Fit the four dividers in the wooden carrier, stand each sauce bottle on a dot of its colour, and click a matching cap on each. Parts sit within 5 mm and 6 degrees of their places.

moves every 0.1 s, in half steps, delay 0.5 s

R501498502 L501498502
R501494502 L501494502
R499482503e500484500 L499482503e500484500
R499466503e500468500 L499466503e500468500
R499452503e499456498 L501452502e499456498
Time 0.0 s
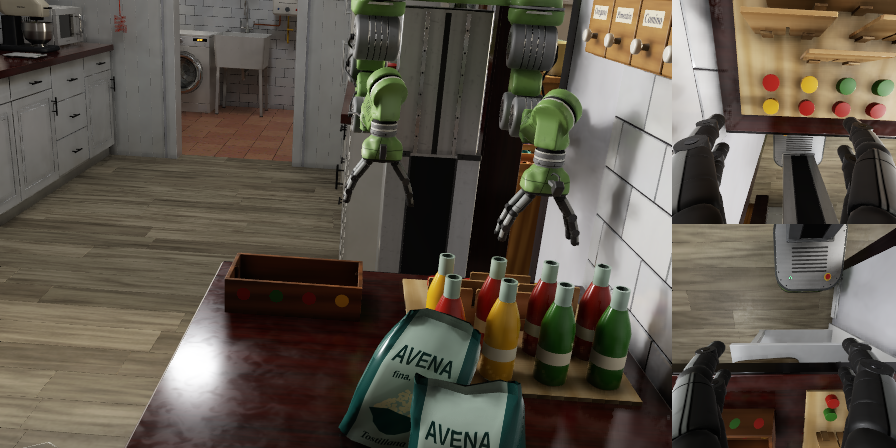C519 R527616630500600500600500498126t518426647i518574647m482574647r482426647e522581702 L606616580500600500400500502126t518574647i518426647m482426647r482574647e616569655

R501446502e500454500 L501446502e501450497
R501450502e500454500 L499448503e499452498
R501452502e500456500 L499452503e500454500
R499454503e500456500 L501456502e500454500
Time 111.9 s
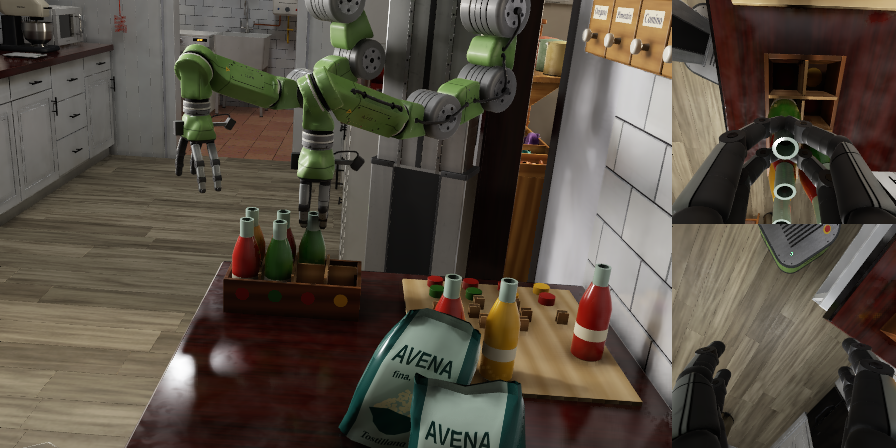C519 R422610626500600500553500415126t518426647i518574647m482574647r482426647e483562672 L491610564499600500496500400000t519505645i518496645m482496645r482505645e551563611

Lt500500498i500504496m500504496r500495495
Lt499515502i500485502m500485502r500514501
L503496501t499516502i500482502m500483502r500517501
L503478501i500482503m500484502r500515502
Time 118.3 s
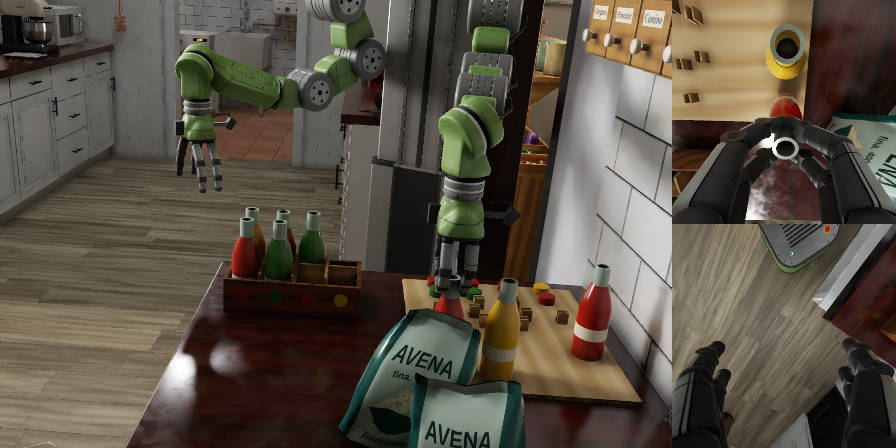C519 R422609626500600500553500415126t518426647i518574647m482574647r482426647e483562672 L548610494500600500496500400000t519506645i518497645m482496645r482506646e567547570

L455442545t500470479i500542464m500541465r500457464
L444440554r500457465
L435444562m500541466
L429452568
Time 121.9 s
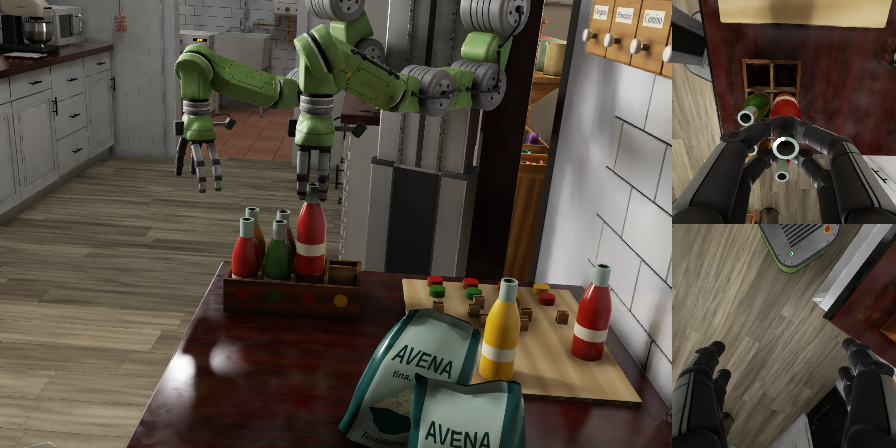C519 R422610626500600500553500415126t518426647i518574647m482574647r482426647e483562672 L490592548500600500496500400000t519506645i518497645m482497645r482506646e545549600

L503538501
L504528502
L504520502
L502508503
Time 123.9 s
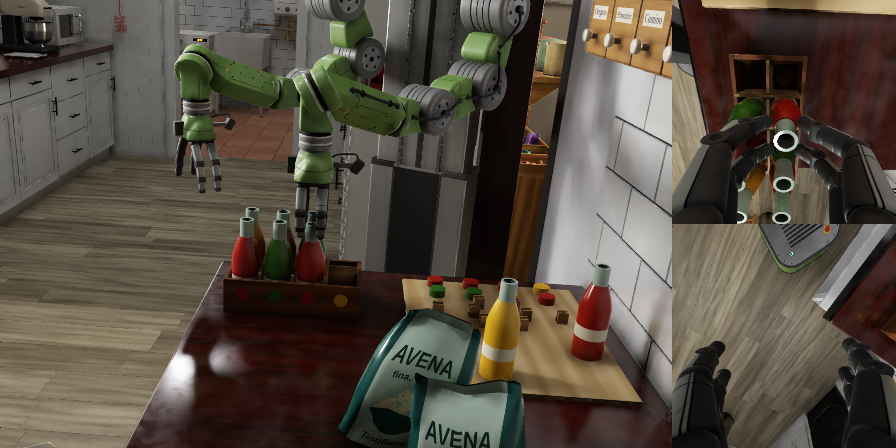C519 R422610626500600500553500415126t518426647i518574647m482574647r482426647e483562672 L491608548500600500496500400026t519522646i518480647m482480647r482521646e546558601

L603500473500478500500
L608500472500478500500
L609502474500476500500
L606502474502476499500
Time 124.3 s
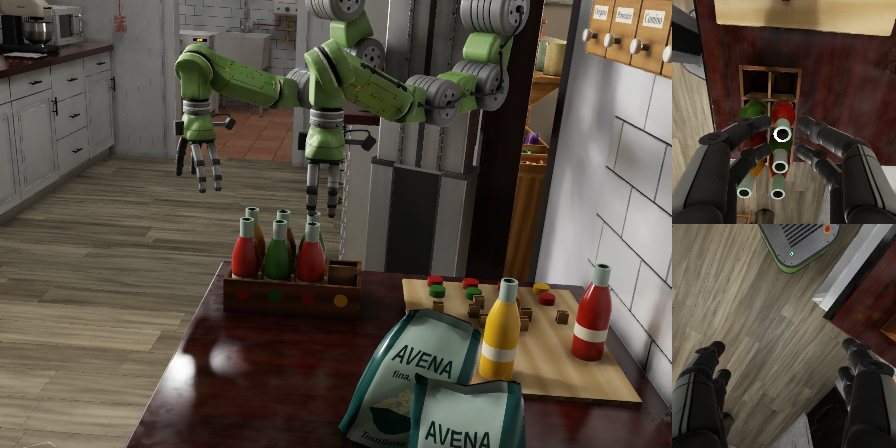C519 R422610626500600500553500415126t518426647i518574647m482574647r482426647e483562672 L497596547500600499501499400028t519522646i518478646m482478647r482522646e549554601

L608502472501476497500
L608502472499476498500
L606502474499476498500
L608500472502476499500
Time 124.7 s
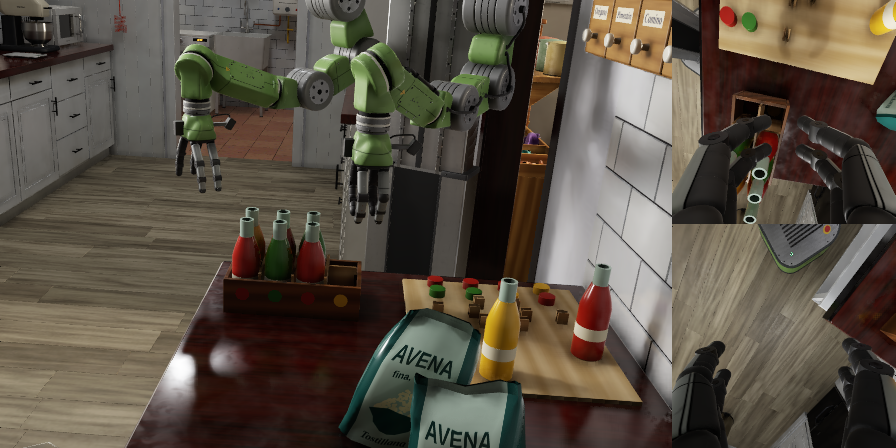C519 R422609626500600500553500415126t518426647i518574647m482574647r482426647e483562672 L518597541499600500517500401028t519522646i518478646m482478647r482522646e560556602

L608500472502478499500
L606502474499478498500
L606502474499476498500
L608502472499476498500
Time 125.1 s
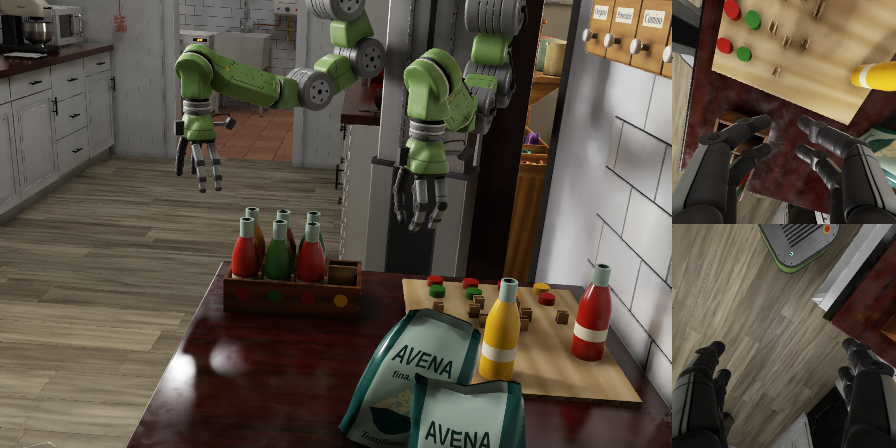C519 R422609626500600500553500415126t518426647i518574647m482574647r482426647e483562672 L541597535499600500534500406028t519522646i518478646m482478647r482522646e569558603

L606502474499476498500
L606506474499476498500
L606508474499476498500
L604510475499478498500
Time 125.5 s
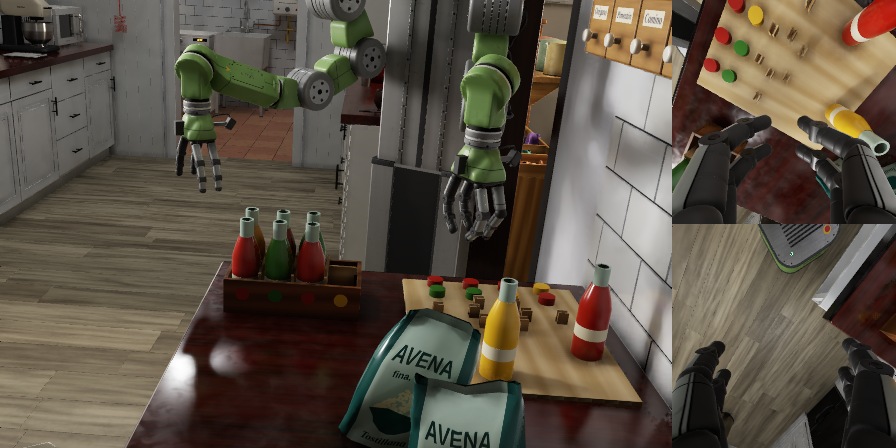C519 R422609626500600500553500415126t518426647i518574647m482574647r482426647e483562672 L563598528499600500549501413028t519522646i518478646m482478647r482522646e577558601

L603510476499478498500
L592510478499480498500
L575508481499482498500
L552504489499488498500
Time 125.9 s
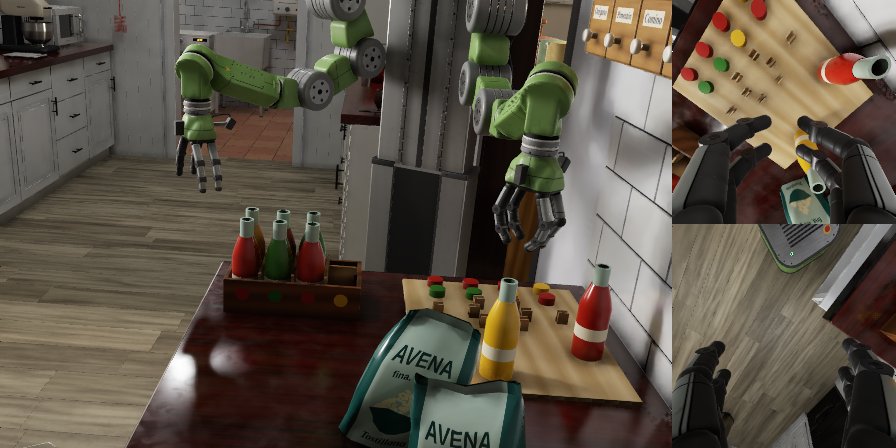C519 R422609626500600500553500415126t518426647i518574647m482574647r482426647e483562672 L586599522499600500564501423028t519522646i518478646m482478647r482522646e584558596

L532502494499492498500
L515500498
L504498502
hold
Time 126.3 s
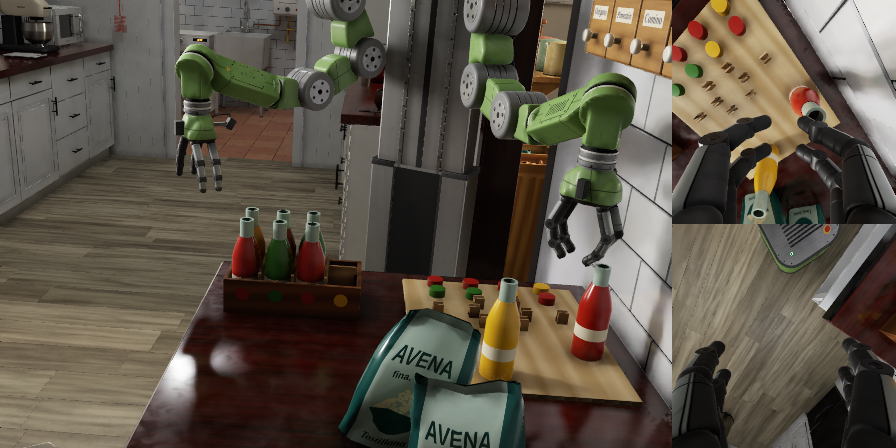C519 R422609626500600500553500415126t518426647i518574647m482574647r482426647e483562672 L607601516499600500576501435028t519522646i518478646m482478647r482522646e592557590

hold
hold
hold
L497498502
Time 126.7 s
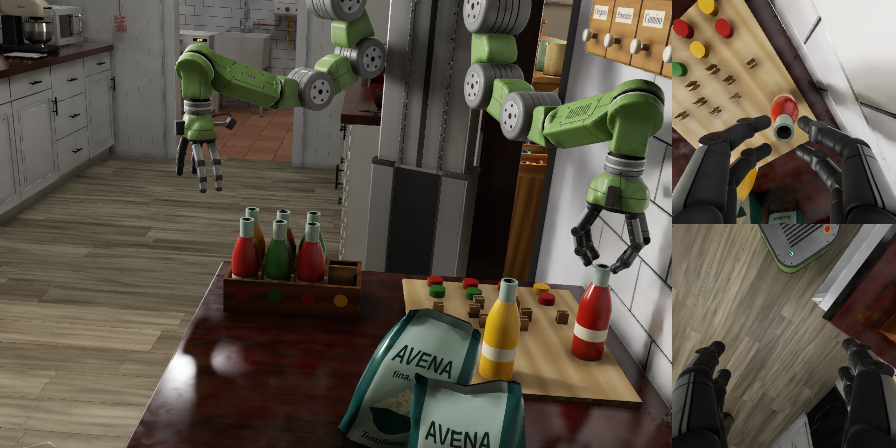C519 R423609626500600500553500415126t518426647i518574647m482574647r482426647e483562672 L615603514500600501580501440028t519522646i518478646m482478647r482522646e596556587

hold
hold
hold
L499508503t500495500i500505500m500505500r500496500
L499516503
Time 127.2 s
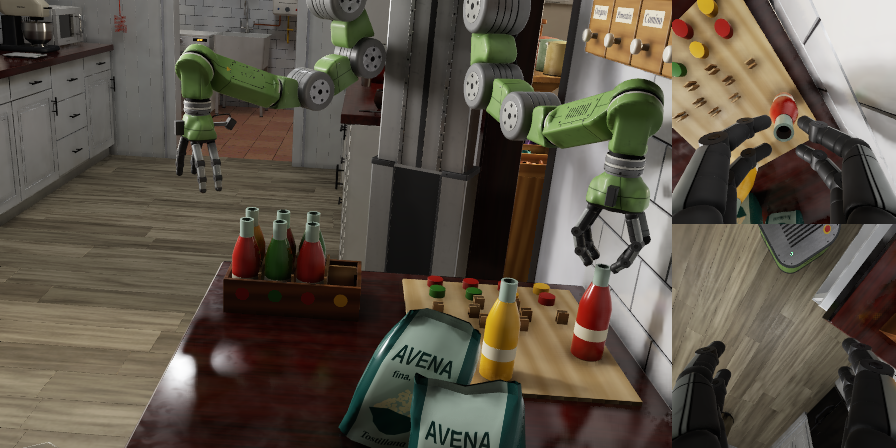C519 R422609626500600500553500415126t518426647i518574647m482574647r482426647e483562672 L615602514500600500580500440028t519522646i518478646m482478647r482522646e596557587

L499524503t500495500m500505500r500496500
L499528503t500495500i500505500m500505500r500496500
L501524502t500495500m500505500r500496500
L501516502t500495500i500505500m500505500r500496500
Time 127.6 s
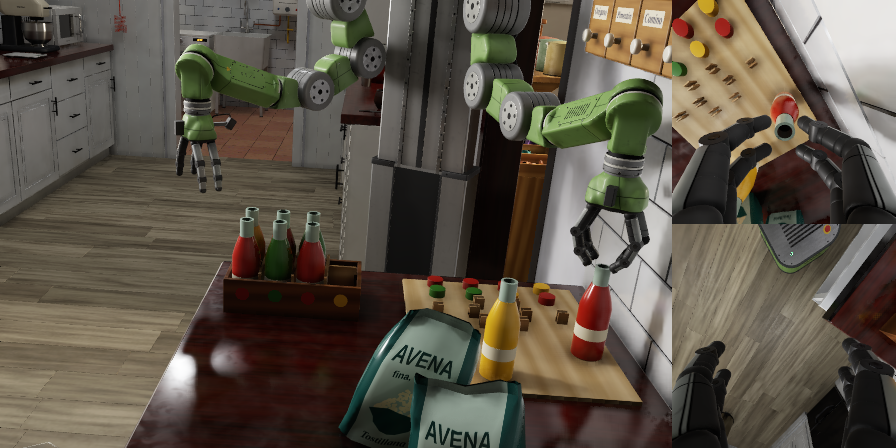C519 R422609626500600500553500415126t518426647i518574647m482574647r482426647e483562672 L615602514500600500580500440028t519522646i518478646m482478647r482522646e596557587

L499508503t500495500i500505500m500505500r500496500
Lt500495500i500505500m500505500r500496500
L499498503t500501500i500505500m500505500r500496500
Li500505500m500506500r500496500
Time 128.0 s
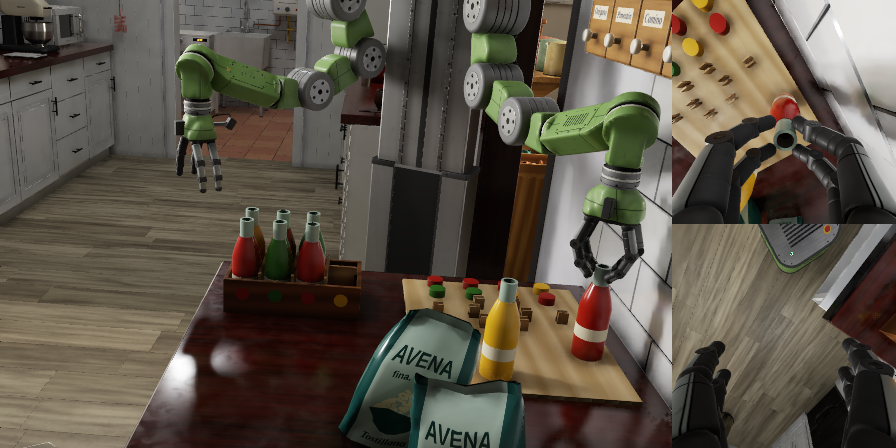C519 R422609626500600500553500415126t518426647i518574647m482574647r482426647e483562672 L615608514500600500580500440014t519515646i518484646m482484647r482517646e596559587

Li500505500m500505500r500496500
Li500504500r500496500
Lr500495500
Lr500495500
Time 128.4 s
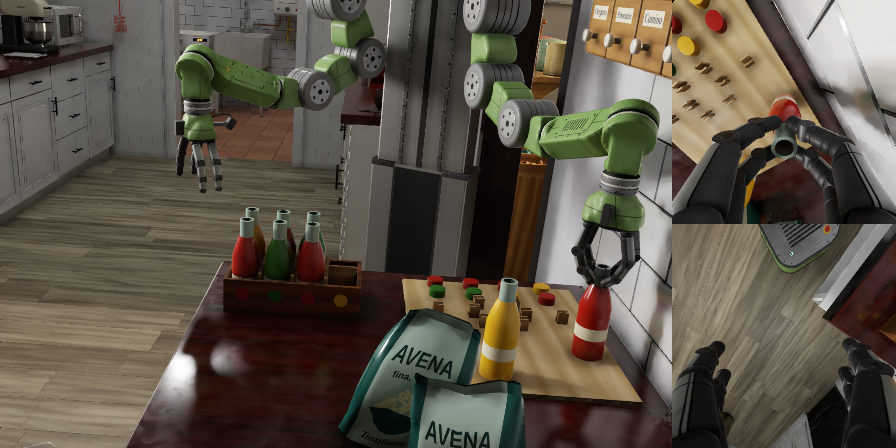C519 R422609626500600500553500415126t518426647i518574647m482574647r482426647e483562672 L615610514500600500580500440003t519509647i518490647m482490647r482513646e596560588

Lt500490496i500515493m500515492r500486493
Lt500483492i500524486m500525485r500477486
Lt500481491i500527483m500529482r500473483
L499494503t500479488i500530479m500532478r500469479
